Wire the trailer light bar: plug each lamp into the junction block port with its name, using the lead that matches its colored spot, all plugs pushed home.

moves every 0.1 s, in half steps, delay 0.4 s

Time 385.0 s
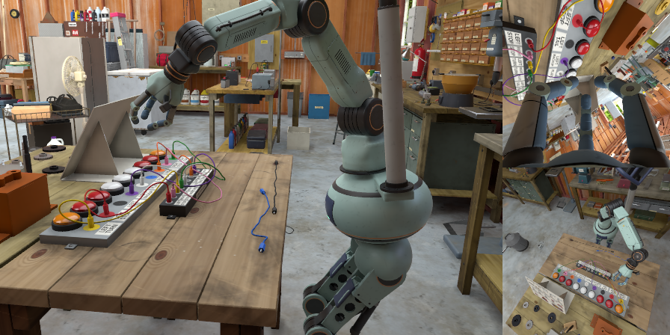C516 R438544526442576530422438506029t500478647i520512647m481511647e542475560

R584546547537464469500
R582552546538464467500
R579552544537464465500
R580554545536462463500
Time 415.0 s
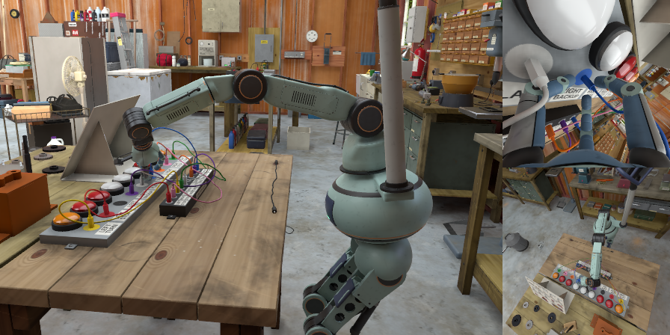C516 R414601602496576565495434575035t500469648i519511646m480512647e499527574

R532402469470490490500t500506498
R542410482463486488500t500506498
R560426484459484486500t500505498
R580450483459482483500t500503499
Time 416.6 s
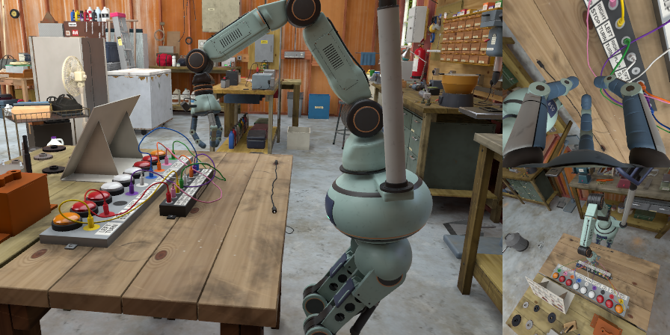C516 R475572575514594469462534586028t500478646i519511646m481511647e541471590

R596552474467526493500
R587570473470526488500
R572586473475526486500
R559592476481524485500
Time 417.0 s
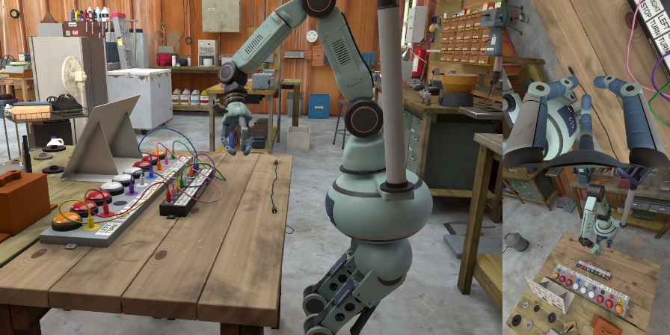C516 R495576569510582444471556577028t500478646i519511646m481511647e550466592

R542574482489518488500
R526548489493512493500
R513522494498506496500
hold
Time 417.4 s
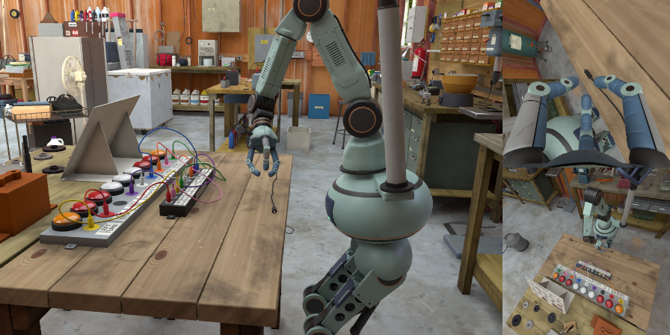C516 R514595562503567426493574566028t500478646i519511646m481511647e541472598

R500500500
hold
hold
R499506487
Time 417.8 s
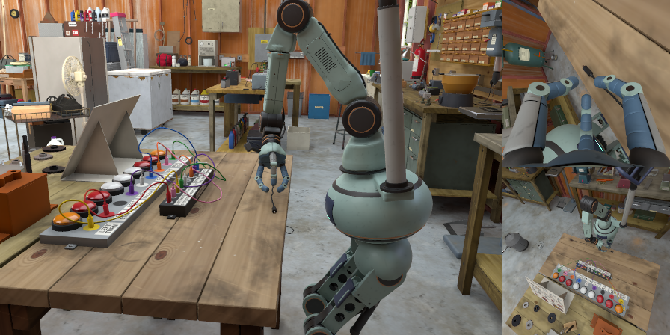C516 R518601560501564423500577564028t500478646i519511646m481511647e534476601

R501514472
R502524461499502502500
R501530455
R502530461
R503526473
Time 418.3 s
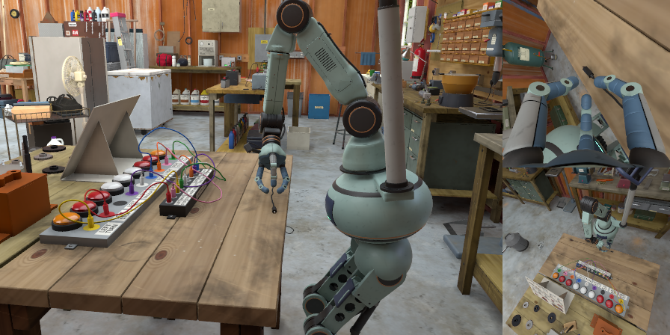C516 R518603557501564424500577564028t500478646i519511646m481511647e532477599

R501522484
R501518491
R500512496
R499508497
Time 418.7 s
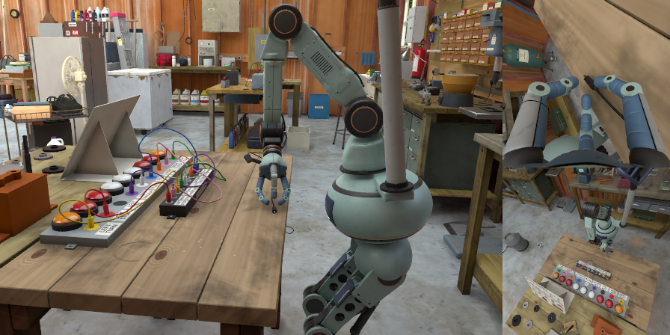C516 R518609549500564423500577564028t500478646i519511646m481511647e525483595

Rm500501500
Ri501502501
Ri501503501m500503500
hold
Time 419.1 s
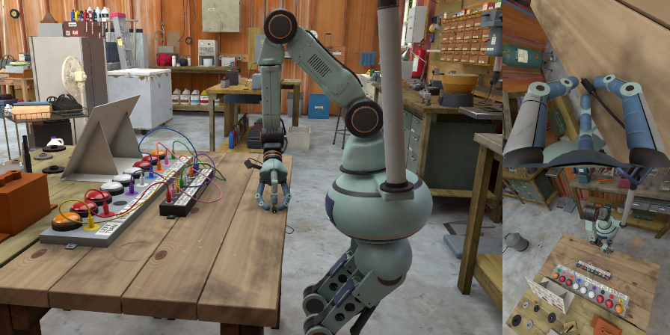C516 R518612548500564423500577564027t500478646i518509646m481509646e523485595

Rt500505500i497501501m504501501
R501506498i497500501m504500501
R501508498t500505500i496500501
R498510499t500504500i496500501m504500501
R498510499t500504498i495501498m505500498
R499510497t500513494i485495492m516495492
R499508497t500520489i476491484m525491484
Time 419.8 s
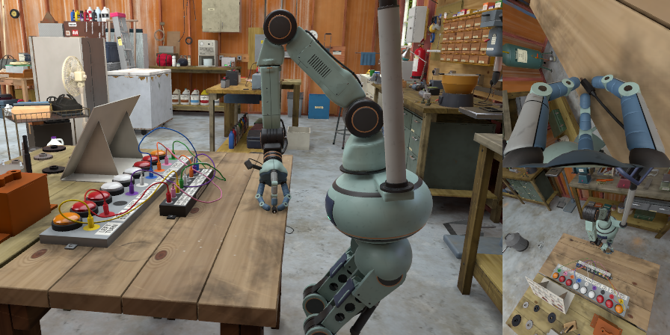C516 R518612548500564423499577564019t500482646i516506646m484506646e522486595

Rt500518490i475491484m525491484
Rt500515491i477493486m523492485
Rt500513492i480495489m520495488
R500506500t500512493i482496490m518496490
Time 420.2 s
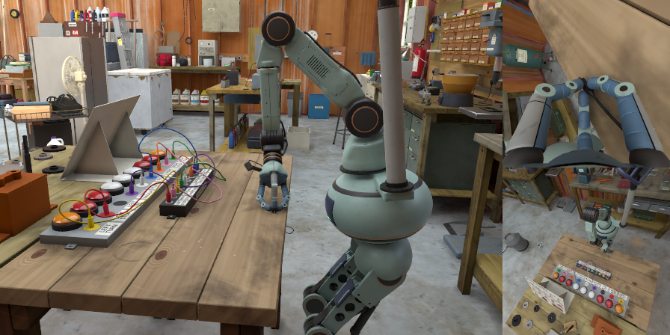C516 R518614547500564423500577564007t500489644i512501643m488501644e521487595

Rt500510494i483497491m517497491
Rt500513493i481496489m520496489
R500508500t500521486i471490479m529490478
Rt500522485i470490477m530490477
R500510500
R498508499
R497500501i470489477m530489476
R493490503504496500500
R486466507507488504500i470488476m531488475
R478442512508480510500
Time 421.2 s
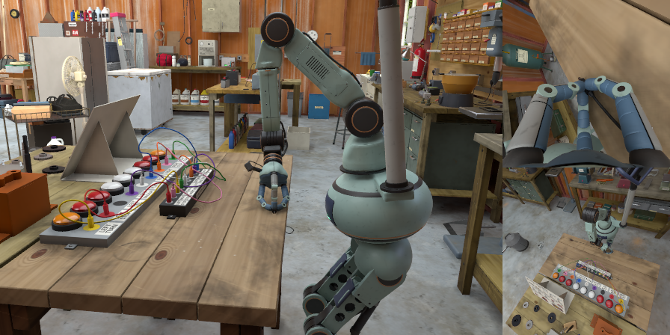C516 R518614547500563423499577563004t500490644i510499643m490499643e521487595

R469424515516472515500
R458414520524466518500
R449414527532464521500
R442424531536466521500
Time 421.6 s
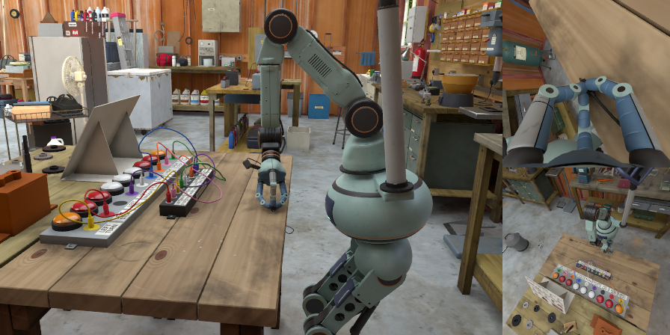C516 R516609549503566425494575566002t500494642i510501644m490501644e529480593

R435438534541472522500
R433450537544476521500
R431458541546482520500
R431466541547486519500
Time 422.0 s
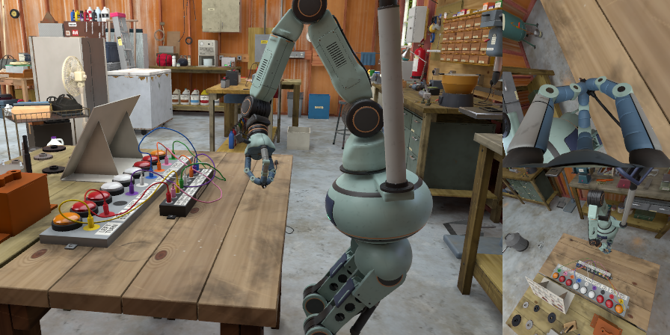C516 R507591554509581442466558574002t500494642i510501644m490501644e549466589

R429468540548490522500
R432470539545492522500
R436472540546494525500
R435476541545498527500
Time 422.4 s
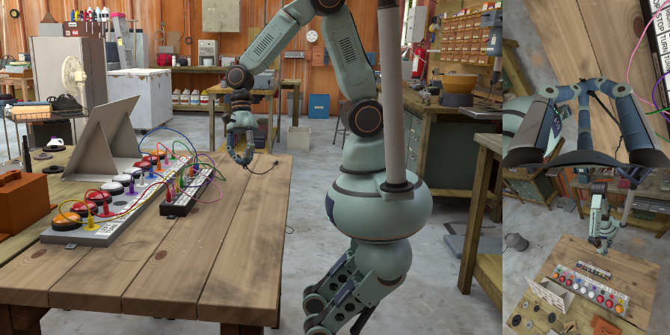C516 R491580564503596473447525581002t500494642i510501644m490501644e556464586

R435476541544498528500
R434478543543498530500
R434492543538498529500
R432510546538496527500
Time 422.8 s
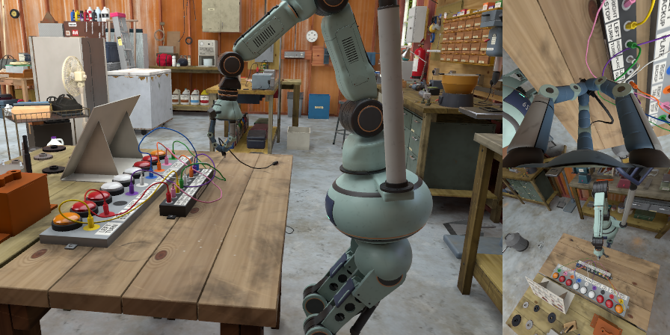C516 R476573574486599506442487580002t500494642i510501644m490501644e555464584

R443544540532494521500
R454576530528492516500
R470600521522490510500
R482612512514492504500
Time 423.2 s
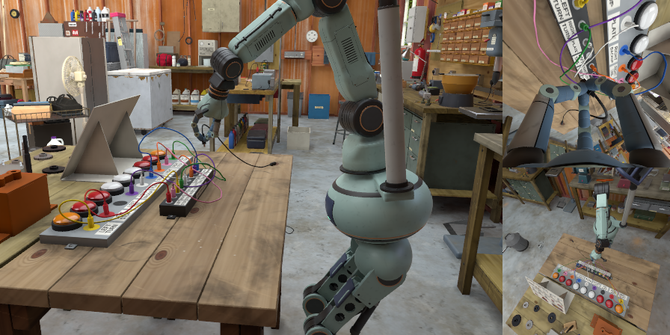C516 R460569584465587534448452570002t500494642i510501644m490501644e550466581

R495592508507496500500
R498566506
R501538503503498499500
R502520501
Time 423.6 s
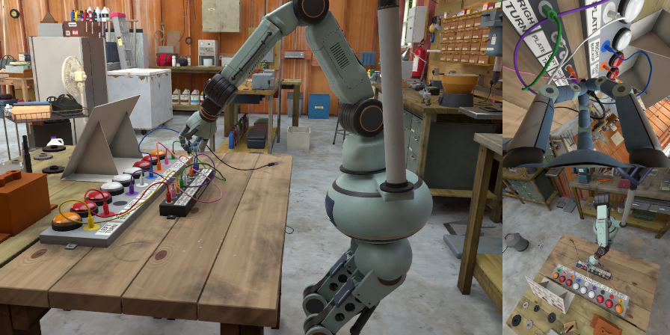C516 R450585590455576547450435557002t500494642i510501644m490501644e534476577

R502510501
Rt500519487i469487474m531487474
hold
hold
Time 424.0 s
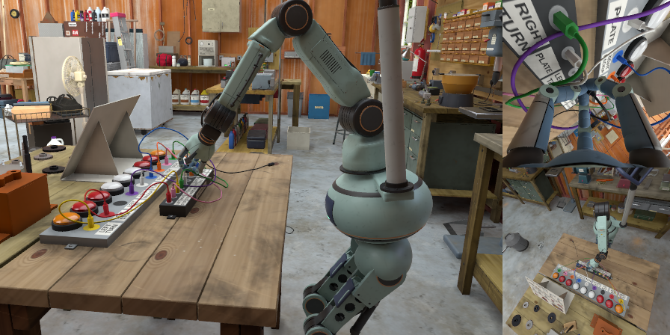C516 R450597591454575548449433554002t500494642i510501644m490501644e528481576

R502506501498500499500
R504512500498500496500
R503514499
R500514500
R500514500
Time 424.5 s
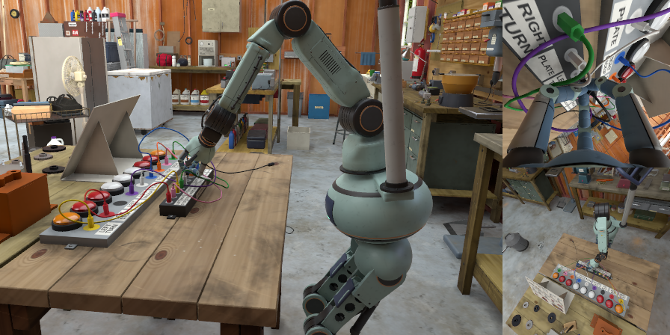C516 R450598591454575548449434554002t500494642i510501644m490501644e528481576

R500514500
R500514500
R500518500
R502520501
